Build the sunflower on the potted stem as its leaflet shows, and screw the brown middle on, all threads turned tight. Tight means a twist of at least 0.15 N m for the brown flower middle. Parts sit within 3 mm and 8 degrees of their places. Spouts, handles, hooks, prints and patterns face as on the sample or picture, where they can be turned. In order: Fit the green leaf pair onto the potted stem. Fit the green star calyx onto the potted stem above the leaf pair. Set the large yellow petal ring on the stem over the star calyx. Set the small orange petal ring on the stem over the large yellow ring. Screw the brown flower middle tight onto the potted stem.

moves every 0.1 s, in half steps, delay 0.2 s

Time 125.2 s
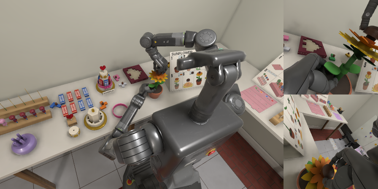C550 R543663435500600500588500452022t516522624i516572625m506544563r490543556l478542551e586596416 L538703433580542543546503411002t519466623i518441624m507457574r490459565l479460559e476700319

R499502497500586500500
R499502497500590500500
R499500497498586499500
R499500497498568499500
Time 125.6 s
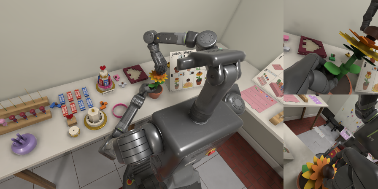C550 R543663436500600500546500411022t515521624i516572625m506544563r490543556l478542551e591599418 L538703433580542543546503411002t519466623i518441624m507457574r490459565l479460559e476700319

R499500497500546500500
R500500496502532501500
R500500496500530500500
R499500497500530500500
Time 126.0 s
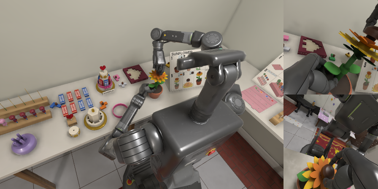C550 R543663436500600500513500401022t515521624i516572625m506544563r490543556l478542551e598599419 L538703433580542543546503411002t519466623i518441624m507457574r490459565l479460559e476700319

R498502496500530500500
R499500497500528500500
R500500496500530500500e528502501
R500500496500530500500t504525493i502477494
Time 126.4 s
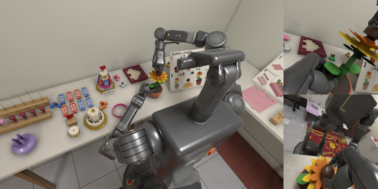C550 R543663436501600500492500400022t514521624i516572625m506544563r490543556l478542551e603598419 L539703433580542543546503411002t519466623i518441624m507457574r490459565l479460559e476700319

R499500497500530500500
R498500496499530502500e533516505
R498500496500534500500e540520504
R499502497502552501500
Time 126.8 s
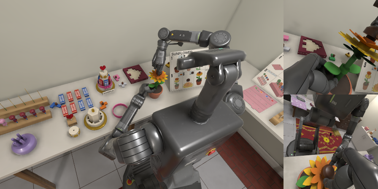C550 R543663436501600500472500404022t515521624i515572625m506544563r490543556l478542551e608597418 L539703433580542543546503411002t519466623i518441624m507457574r490459565l479460559e476699319

R499502497500568500500
R500500496500562500500e568508491
R498500496500546500500
R498500496500534500500e540518497
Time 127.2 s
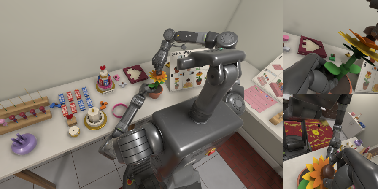C550 R544663436500600500439500421022t515521624i515572625m506544563r490543556l478542551e619597417 L539703433580542543546503411002t519466623i518441624m507457574r490459565l479460559e476699319

R498500496500530500500
R498502496502530501500
R498502496502534501500
R499502497500552500500e548508488
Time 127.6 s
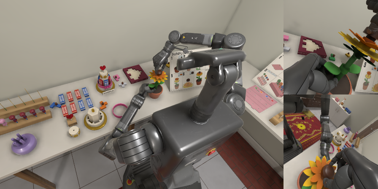C550 R543663436500600500420500440022t515521624i515572625m506544563r490543556l478542551e625597416 L539703433580542543546503411002t519466624i518441624m507457574r490459565l479460559e476700319

R499502497501570498500e556514486
R499500497500570500500
R498500496500554500500
R498500496500530500500
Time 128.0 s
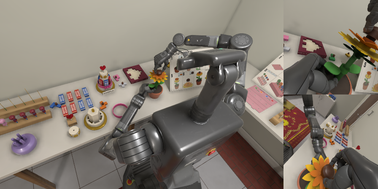C550 R544663436500600499403500476022t515522624i515572625m506544563r490543556l478542551e633596412 L539703433580542543546503411002t519466624i518441624m507457574r490459565l479460559e476699319

hold
hold
hold
R498500496503496499500t502513497i501488497
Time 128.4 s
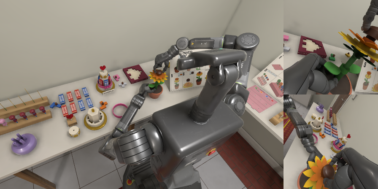C550 R544663436500600499401500489022t514522624i515572625m506544563r490543556l478542551e635593411 L539703433580542543546503411002t519466624i518441624m507457574r490459565l479460559e476699319

R498500496501490498500t499500500i500499500
R498500496501472498500t500499500i500501500
R497502498500450500500t500499500i500501500
R498502499500420500500t500499500i500502500
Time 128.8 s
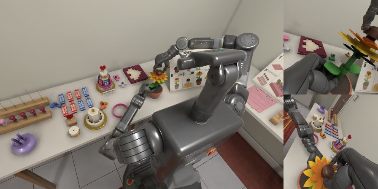C550 R544662435500600500402500482025t514520625i515574626m506544563r490543556l478542551e634595412 L539703433580542543546503411002t519466624i518441624m507457574r490459565l479460559e476699319

R498502499500398500500t500498500i501503500
R498502499500384500500t500495500i501504500m500499504r500498504l500500502
R497504498500380500500t500497500i500502500m500500506l500499503
R498502496500380500500m500500506r500498507l501498506
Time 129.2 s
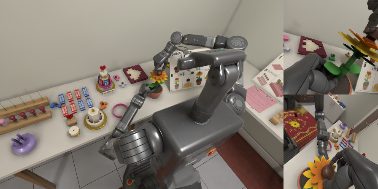C550 R544662436500600500432500427029t514517625i515577626m506544564r490543556l478542551e623603418 L539703433580542543546503411002t520466624i518441624m507457574r490459565l479460559e476699319

R498502496500380500500t501500500m500500506r500500504
R499502497501380498500m500499505r500500504l500500503e396512507
R498504499501380498500m500500504l500500502
R498502499501380498500r500500502e418482487
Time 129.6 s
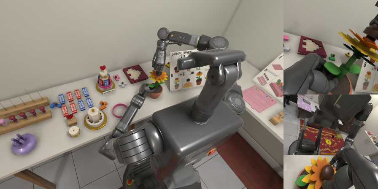C550 R543662435499600500505500400030t515515625i515578626m506543572r490541563l479540557e603606421 L539703433580542543546503411002t520466624i518441624m507457574r490459565l479460559e476699319

R498500499501380498500e432464480
R498498499502378497500r500499501l500500501e447454475
R499502497501380498500r500499501e471458479
R501502498501380498500
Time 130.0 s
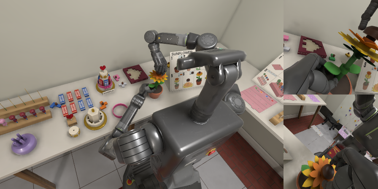C550 R543662435500600500577500436030t515515625i515578626m506544574r490541565l478540559e588600418 L539703433580542543546503411002t520466624i518441624m507457574r490459565l479460559e476699319

R500502500500382500500
R498502499500380500500e534474496
R498502499500382500500
R499500497500380500500
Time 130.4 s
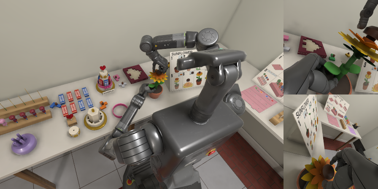C550 R544663436500600500599500511030t515515625i515578626m506544574r490540566l478540559e588593415 L539703433580542543546503411002t520466624i518441624m507457574r490459565l479460559e476699319

R498500499500382500500
R498500499500380500500
R497502498500382500500
R498502496500382500500
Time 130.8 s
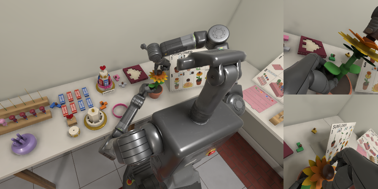C550 R544663436500600500560500580030t515515625i515578626m506544574r490540566l478540559e600588414 L539703433580542543546503411002t520466624i518441624m507457574r490459565l479460559e476699319

R499502497500382500500
R499500497499382502500
R498500499499382502500
R498502499500390500500e615550484
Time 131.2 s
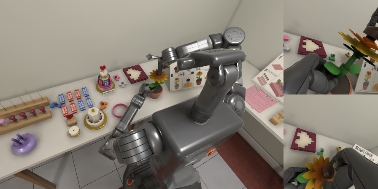C550 R544662435500600499473501596030t515515625i515578626m506544574r490540566l478540559e622592414 L539703433580542543546503411002t520466624i518441624m507457574r490459565l479460559e476699319

R500502500502400501500
R497502501499410502500
R499500502499426502500
R497502501499450502500
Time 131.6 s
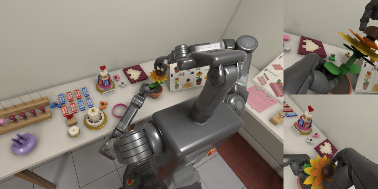C550 R544662435501600500423501564030t515515625i515578626m506544574r490540566l478540559e638599412 L539703433580542543546503411002t520466624i518441624m507457574r490459565l479460559e476700319

R497502501499474502500
hold
hold
hold
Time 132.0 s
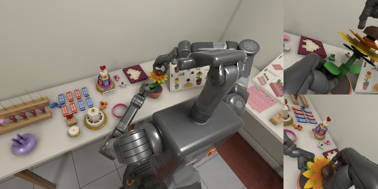C550 R544662436500600500410500544030t515515625i515578626m506544574r490540566l478540559e640602412 L539703433580542543546503411002t520466624i518441624m507457574r490459565l479460559e476700319

R498502496500502500500t500505500i500494500
R498504496500506500500
R498502496500516500500t500505500i500494500e508498495
R499502497501526498500t500505500i500499500
R498502496501548498500t501508498i501491498m500500499
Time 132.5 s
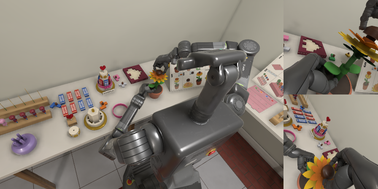C550 R544662436500600500412500548025t515519625i515574626m506544574r490540566l478540559e640601411 L539703433580542543546503411002t520466624i518441624m507457574r490459565l479460559e476700319

R498504496500568500500t502516496i502481495m500500497r500500497l501500498
R498502496500584500500t503523493i503474492
R498502496498594499500t503523494i503475493m500500497r500500497l501500497
R498502496499596497500m500500497r500500497e430472512
